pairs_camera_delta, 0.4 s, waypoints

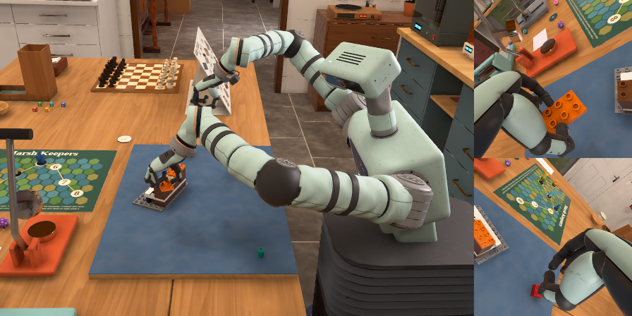R -96 -143 1326, -3 87 50, -99 -10 12, 0, tips 15 31 90, 15 48 92, 5 36 62. L -185 72 1139, 0 81 58, 93 -21 29, 17, tips 15 -18 92, 15 -57 92, 5 -37 53. Base. Camera 775, 3 -87 -50

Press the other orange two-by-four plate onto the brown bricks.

R: position x=+0 y=+0 z=+0 rotation rx=+0.1 ry=+0.0 rz=+0.0 thumb thumb_x=+0 thumb_y=+0 thumb_z=+0 index index_x=+0 index_y=+0 index_z=+0 middle middle_x=+0 middle_y=+0 middle_z=+1 | L: position x=-12 y=-23 z=+51 rotation rx=+2.9 ry=+21.7 rz=+11.7 grip=-15 thumb thumb_x=-1 thumb_y=-7 thumb_z=-4 index index_x=+2 index_y=+11 index_z=-5 middle middle_x=+0 middle_y=-1 middle_z=+0 | base forward=+0 left=+0 turn_left=+0.0
